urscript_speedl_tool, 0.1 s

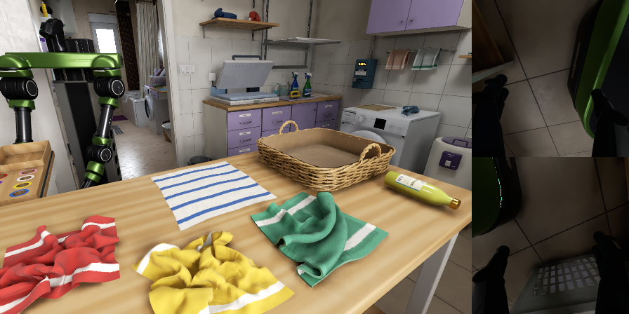R -1107 985 1071, 0 100 0, 19 0 -98, 126, tips 0 -75 146, 12 74 147, -12 74 147. L -854 952 1121, 0 100 0, -19 0 98, 126, tips 0 75 145, 12 -74 147, -12 -74 147. Base. Camera 1263, 0 36 93, 100 0 0

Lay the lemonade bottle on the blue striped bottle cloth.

speedl(in_tool([-0.001, 0.004, -0.002, 0.00, 0.00, 0.01]), a=5) # right
rq_move(0) # right
set_thumb([0.000, 0.000, 0.000]) # right
set_index([0.000, 0.000, 0.000]) # right
set_middle([0.000, 0.000, 0.000]) # right
speedl(in_tool([-0.002, 0.005, -0.003, 0.00, 0.00, 0.00]), a=5) # left
rq_move(0) # left
set_thumb([0.000, 0.000, 0.000]) # left
set_index([0.000, 0.000, 0.000]) # left
set_middle([0.000, 0.000, 0.000]) # left
set_base([0.000, 0.000, 0.00])
